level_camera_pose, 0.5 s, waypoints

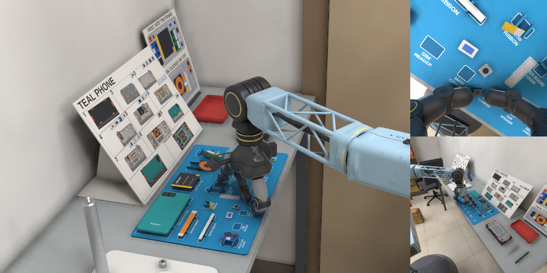R 57 751 1083, -1 100 4, -34 -4 94, 14, tips 0 -19 158, 30 119 162, 0 17 160, -30 125 157. Camera 759, -3 46 89, 100 7 0
R514688521499600504466496594014t500500500i500500500m500500500r500500500

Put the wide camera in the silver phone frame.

R515688521499600504466496594008t500504500i500506494m500496500
